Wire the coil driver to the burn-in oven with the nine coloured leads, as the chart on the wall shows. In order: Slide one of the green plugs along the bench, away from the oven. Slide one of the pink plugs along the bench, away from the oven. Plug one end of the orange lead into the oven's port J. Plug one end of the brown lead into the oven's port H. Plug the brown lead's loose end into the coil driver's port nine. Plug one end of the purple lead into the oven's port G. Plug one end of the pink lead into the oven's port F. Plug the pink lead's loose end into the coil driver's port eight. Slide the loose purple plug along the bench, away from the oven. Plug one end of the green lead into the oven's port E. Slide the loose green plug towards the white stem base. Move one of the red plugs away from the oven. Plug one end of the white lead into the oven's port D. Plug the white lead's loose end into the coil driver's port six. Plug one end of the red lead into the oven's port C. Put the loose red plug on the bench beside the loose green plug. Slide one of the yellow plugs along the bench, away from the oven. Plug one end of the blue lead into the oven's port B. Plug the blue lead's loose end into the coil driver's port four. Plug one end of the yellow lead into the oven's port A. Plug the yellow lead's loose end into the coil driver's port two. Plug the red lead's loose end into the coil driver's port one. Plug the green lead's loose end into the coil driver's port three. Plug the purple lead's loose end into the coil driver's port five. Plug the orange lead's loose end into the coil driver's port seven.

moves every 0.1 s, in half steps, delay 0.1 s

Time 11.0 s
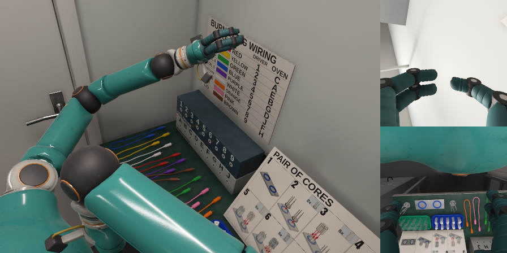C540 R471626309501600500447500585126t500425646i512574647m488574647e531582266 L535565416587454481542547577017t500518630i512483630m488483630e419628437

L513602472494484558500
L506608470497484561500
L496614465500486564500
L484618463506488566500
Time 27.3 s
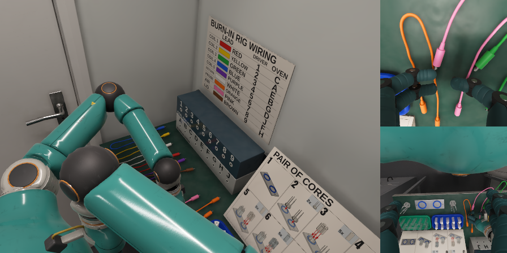C540 R471626309501600500447500585126t500425646i512574647m488574647e531582266 L500700379512599504443504582018t500518630i512482631m488484631e443621429

L587486549502498499500
L587488549502498499500
L584490548502498499500
L570490540
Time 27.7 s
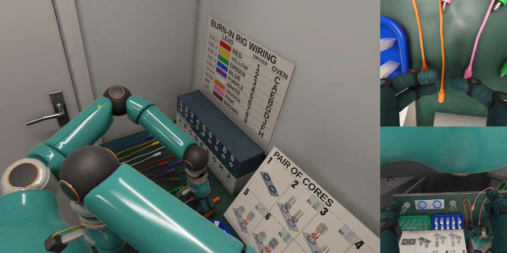C540 R471626309501600500447500585126t500425646i512574647m488574647e531582266 L519698389511599504442503581018t500518630i512483631m488484631e451622425

L552492530e524502485
L527496515
L508498505
hold
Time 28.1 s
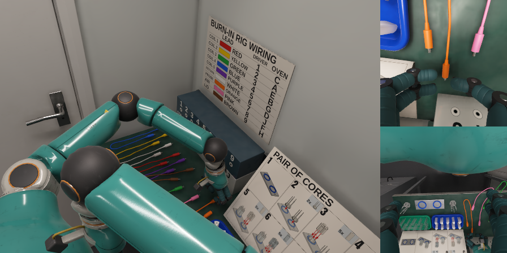C540 R471626309501600500447500585126t500425646i512574647m488574647e531583266 L531697396511599504442503581018t500518630i512483631m488484631e456623421

L500500500500498500500
hold
L498504501
L496518501497502497500
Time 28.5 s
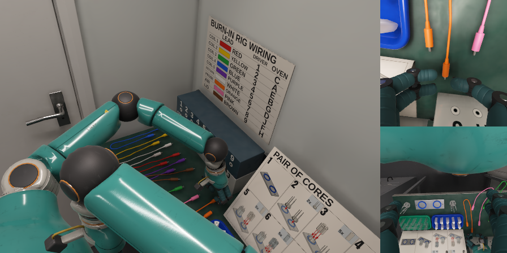C540 R471626309501600500447500585126t500425646i512574647m488574647e531583266 L531696396511599505441503581018t500518630i512483631m488484631e457623421

L496534501493502494500
L496540501493502494500
L498536501
L501532502497502499500
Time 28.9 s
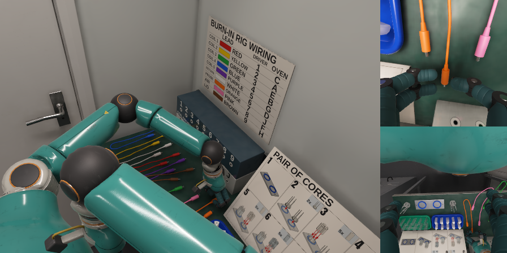C540 R471626309501600500447500585126t500425646i512574647m488574647e531583266 L531701396514599501442507581018t500518630i512483631m488484631e455627423

L500528500
L500516500
hold
hold
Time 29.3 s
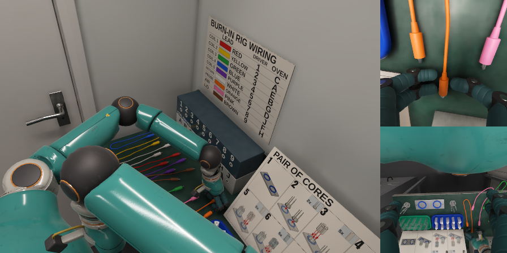C540 R471626309501600500447500585126t500425646i512574647m488574647e531583266 L530708396515599500443509582017t500518629i512483631m488484631e455630424

hold
Lt500496500i500505500m500505500
L500506500
Lt500496500i500505500m500505500
L500506500t500497501i500505500m500505500
Lt500502501i500505501m500500499
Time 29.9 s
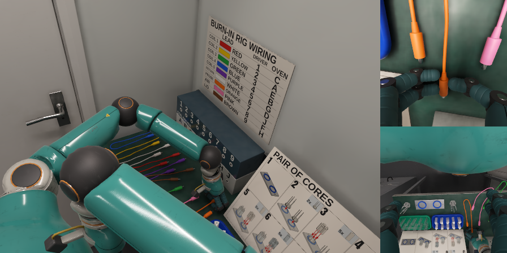C540 R471626309501600500447500585126t500425646i512574647m488574647e531583266 L531708396515599500443509582010t500514629i512488630m488488631e455630424

L500508500i500505500m500500499
Lt500498499i500501499m500503498
Lt500491495i500504497m500508496
Lt500486492i500508495m500512494
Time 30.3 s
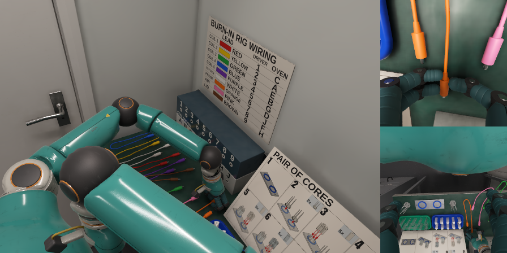C540 R471626309501600500447500585126t500425646i512574647m488574647e531583266 L531708396515599500443509582008t500515629i512491630m488488630e455630424

Lt500486492i500511494m500513493
L498506501
Lt500487492
L498508501m500513493
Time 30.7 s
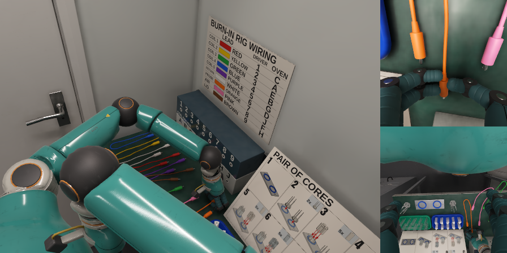C540 R471626309501600500447500585126t500425646i512574647m488574647e531583266 L531708396515599500443509582005t500512628i512491629m488490630e455630424

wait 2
L498482501
L496464506
L499460526504506500500
L500470545510514503500
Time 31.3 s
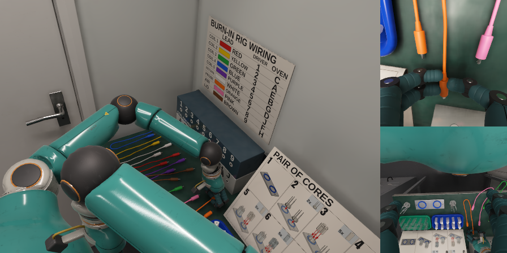C540 R471626309501600500447500585126t500425646i512574647m488574647e531583266 L530703397515599500443508582005t500512628i512491629m488490630e454629424

L509480548508514504500
L515492541505510502500
L511500524
L505500507
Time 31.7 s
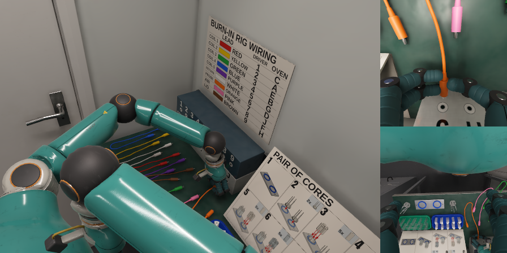C540 R471626309501600500447500585126t500425646i512574647m488574647e531583266 L532700407513599504451503587005t500512628i512492629m488490630e453627424

hold
hold
hold
hold
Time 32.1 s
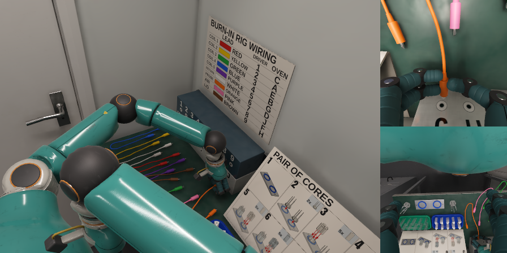C540 R471626309501600500447500585126t500425646i512574647m488574647e531583266 L533700407513599504451503587005t500512628i512492629m488490630e454628424

L503500501
L507498502
L510498503
L512498504500502500500
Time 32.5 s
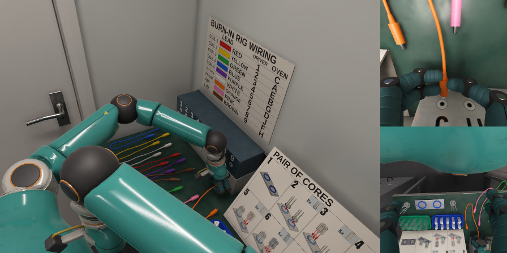C540 R471626309501600500447500585126t500425646i512574647m488574647e531583266 L534700407513599504451503587005t500512628i512492629m488490630e454628424

L510498505
L510498505
L510498505
L510500505
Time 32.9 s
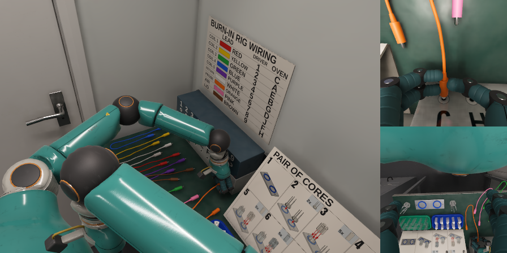C540 R471626309501600500447500585126t500425646i512574647m488574647e531583266 L536699408513599504452503587005t500512628i512492629m488490630e456628423

L511500507
L512498508
L514498510
L516498509
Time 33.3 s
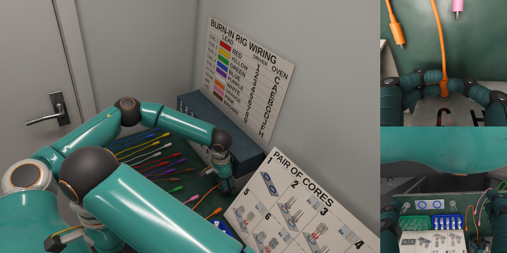C540 R471626309501600500447500585126t500425646i512574647m488574647e531583266 L537699409513599503452503587005t500512628i512491629m488490630e457629422

L517498511e508496493
L518498513e510494492
L514498510
L515498511
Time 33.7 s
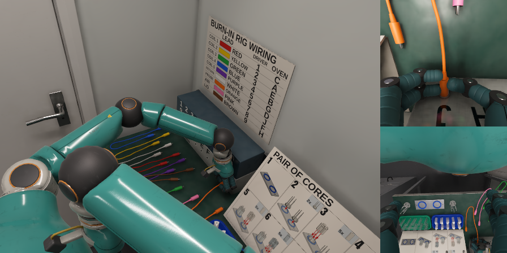C540 R470626309501600500447500585126t500425646i512574647m488574647e531583266 L539699410513599503452503587005t500512628i512491629m488490630e459628421

L514498510
L511498507
L506498504
L503498503
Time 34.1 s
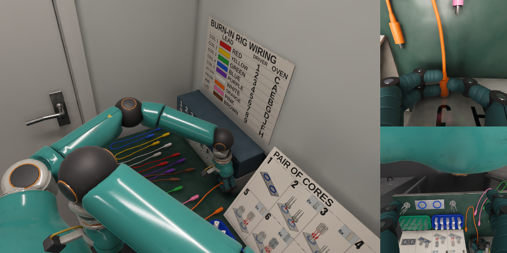C540 R470626309501600500447500585126t500425646i512574647m488574647e531583266 L539699410513599504452503587005t500512628i512491629m488490630e459628421

L500500500
L500500500
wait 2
Lt500486492i500511494m500513493
Lt500491495i500506497m500508496
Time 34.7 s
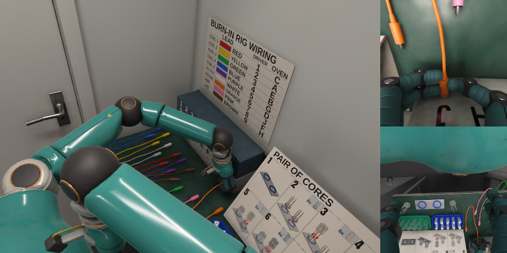C540 R471626309501600500447500585126t500425646i512574647m488574647e531583266 L538699410513599504451503587005t500512628i512491629m488490630e458628421

Lt500499499i500498500m500499499
Lt500505501i500492501m500494500
Lt500506501i500492501m500493500
Li500493501
Li500497501
Li500499500m500499500
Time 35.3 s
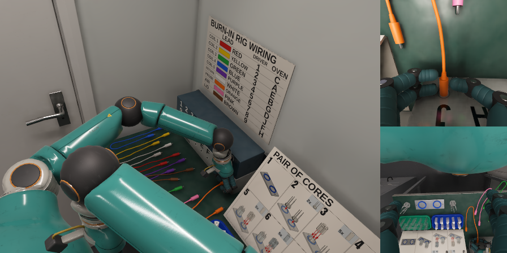C540 R471626309501600500447500585126t500425646i512574647m488574647e531583266 L538699410513599504451503587017t500518629i512484631m488484630e458628421

L498496501t500499500
L494478500t500499500i500501500m500501500
L483466506
L457476527500504500500
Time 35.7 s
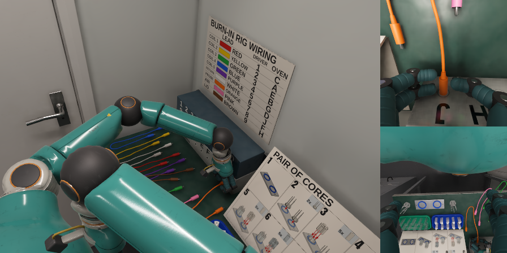C540 R471626309501600500447500585126t500425646i512574647m488574647e531583266 L538697410513599504452503587018t500518629i512483631m488483630e457627422

L433494544500508500500
L422506555500508500500e422492542
L420506555498508501500e422494536
L420508554499508503500e422498531
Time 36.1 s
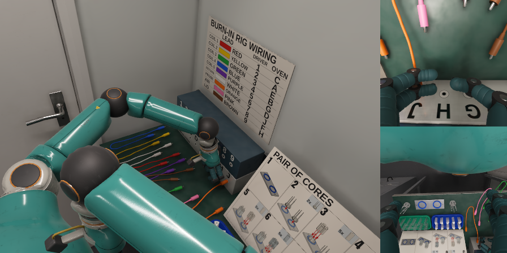C540 R471626309501600500447500585126t500425646i512574647m488574647e531583266 L525695418514599503455503589017t500518629i512484631m488484630e444625429

L423508550499508503500e424496524
L439504542501508502500
L454504532
L478500517
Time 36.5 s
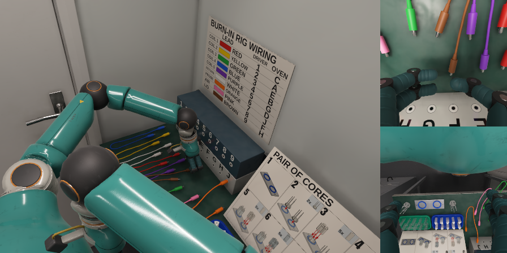C540 R471626309501600500447500585126t500425646i512574647m488574647e531583266 L509696429513599502461503592017t500518629i512484631m488484630e428624435

L493500505498500501500
hold
hold
L504520500500506500500
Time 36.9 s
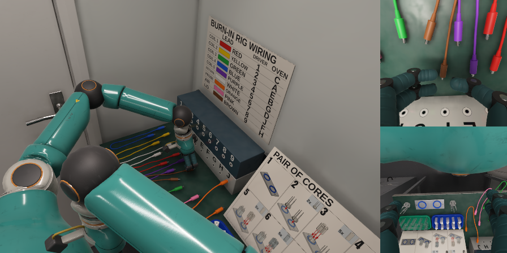C540 R471626309501600500447500585126t500425646i512574647m488574647e531583266 L506696431513599501462504592017t500518629i512484631m488484630e425624435

L506538500501512502500
L504542500501510502500
L503538501500506500500
L500534500
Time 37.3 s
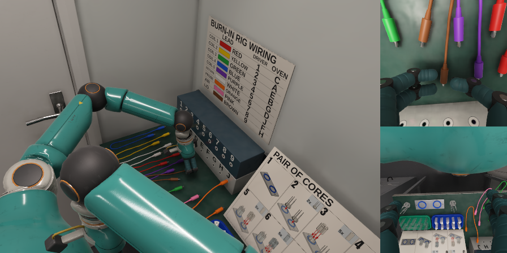C540 R471626309501600500447500585126t500425646i512574647m488574647e531583266 L507702431512599501467503594017t500518629i512484631m488484630e427627435

L502526499
L500516500
hold
Li500499501
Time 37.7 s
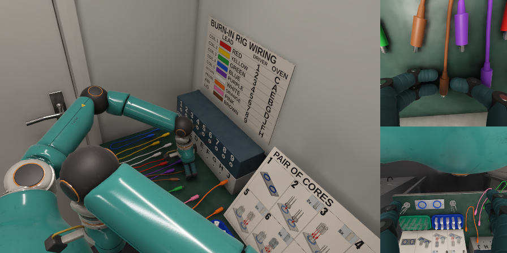C540 R471626309501600500447500585126t500425646i512574647m488574647e531583266 L507708431512599500468504595017t500518629i512484630m488484630e428629436

hold
Lt500496500i500503501m500504500
L501504502t500495500i500504501m500505500
L501506502
Lt500496500i500504501m500505500
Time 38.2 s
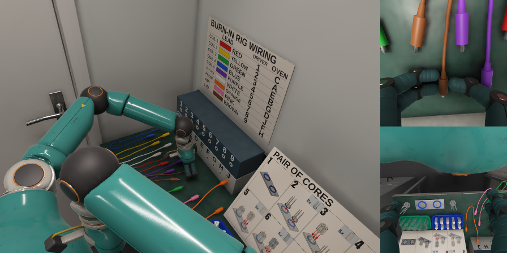C540 R471626309501600500447500585126t500425646i512574647m488574647e531583266 L507708431512599500468504595011t500515629i512486630m488486630e428629436

Lt500502500i500499501m500501500
L499508503t500496497i500503499m500504497
Lt500491494i500507497m500509495
L499506503t500486491i500511495m500512493
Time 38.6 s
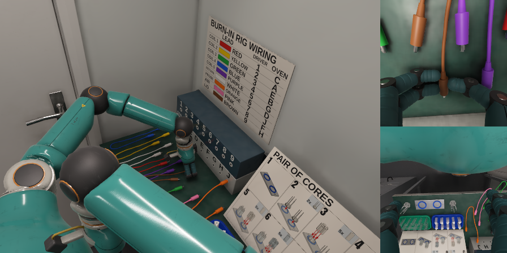C540 R471626309501600500447500585126t500425646i512574647m488574647e531583266 L508708431513599500468504595008t500513628i512488629m488488630e428630435

Lt500488492i500510496m500511494
Lt500487493i500511496m500512494
L499506503
Lt500487492
Li500511495
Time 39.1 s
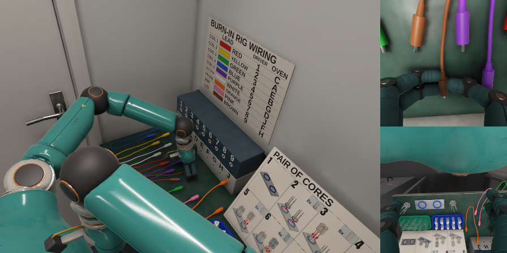C540 R471626309501600500447500585126t500425646i512574647m488574647e531583266 L508708431513599500468504595005t500511628i512489628m488489630e428630435

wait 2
L498486501
L500470500
L517464487499498496500
L530470472497494497500
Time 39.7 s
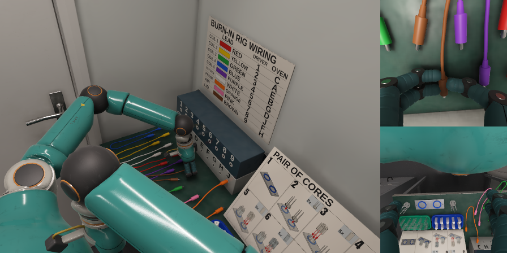C540 R471626309501600500447500585126t500425646i512574647m488574647e531583266 L508705431512599500468504595005t500511628i512489629m488489630e428628435

L545480460494492496500
L553488454493490494500
L555494454492490495500e544502486
L554494456492490495500e543498484
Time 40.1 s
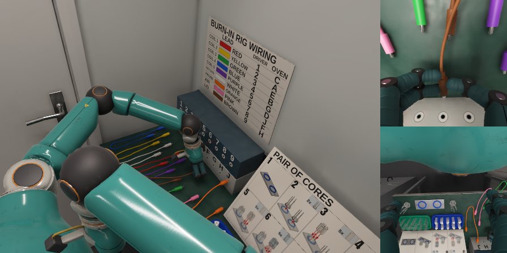C540 R471626309501600500447500585126t500425646i512574647m488574647e531583266 L517701423516599498463508593005t500511628i512489629m488489630e434628434

L547496472496492495500
L537498490499496496500
L522498500
hold
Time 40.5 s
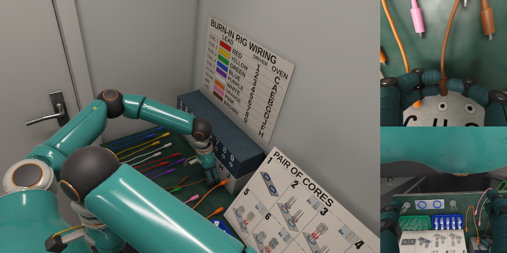C540 R471626309501600500447500585126t500425646i512574647m488574647e531583266 L527699417519598495458513590005t500511628i512489629m488489630e443629430

hold
L500500500
hold
hold
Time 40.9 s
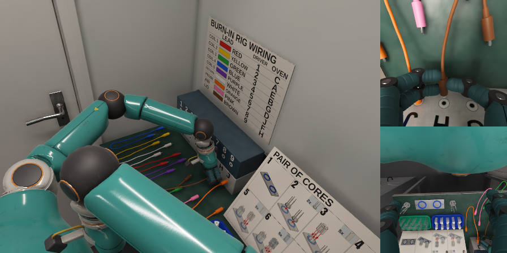C540 R471626309501600500447500585126t500425646i512574647m488574647e531583266 L528700417519598495458513590005t500511628i512489629m488489630e443629430

L503500501498498501500
L508500504
L510500505497498503500
L510498505497496503500
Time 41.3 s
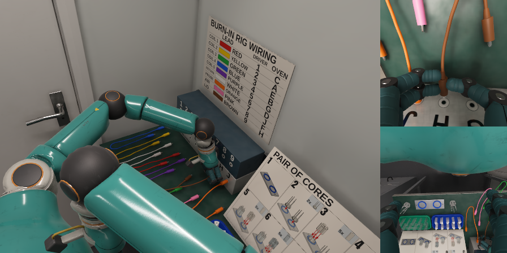C540 R471626309501600500447500585126t500425646i512574647m488574647e531583266 L529700417519598494457514589005t500511628i512489629m488489630e444629430

L510498505
L510498505
L511500507
L511500507
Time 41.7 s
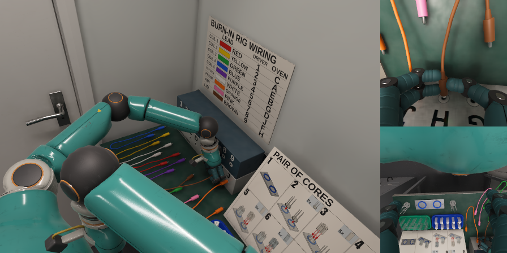C540 R471626309501600500447500585126t500425646i512574647m488574647e531583266 L531699418518598493456514588005t500511628i512489629m488489630e447630429

L509500507
L512500508
L515500511
L518498513
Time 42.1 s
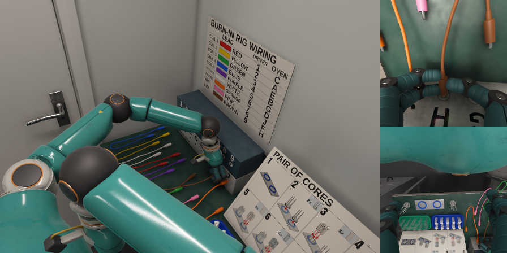C540 R471626309501600500447500585126t500425646i512574647m488574647e531583266 L532699419517598493456514589005t500511628i512489629m488489630e448631428

L518498515
L515500511
L515500511
L512500510
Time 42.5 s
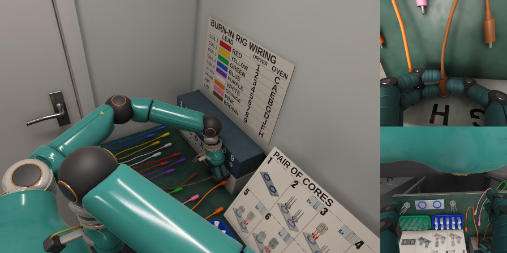C540 R470626308501600500447500585126t500425646i512574647m488574647e531583266 L533699420517598493456514589005t500511628i512489629m488489630e450631427

L509500507
L504500505
L501500502
L500500500
